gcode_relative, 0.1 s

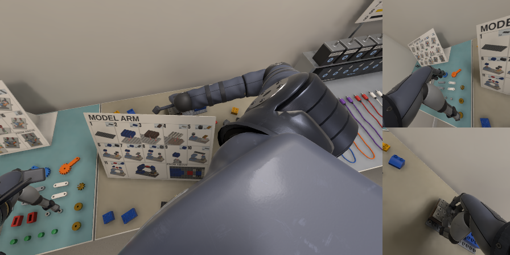R 454 -315 32, 0 0 -100, 89 -45 0, 8, tips 18 31 107, 18 62 108, 7 45 62, -10 43 56, -22 42 51. L 404 177 249, 0 0 -100, -100 0 0, 96, tips 15 12 123, 21 -106 124, 4 -106 125, -13 -107 122, -28 -104 102. Base. Head -46 62. Camera 95 -47 686, 32 -34 -88, -72 -69 0

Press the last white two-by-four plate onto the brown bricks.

T1 G91 G1 X-0.3 Y-0.1 Z-4.4 A0.0 B0.0 C0.0 S0.0
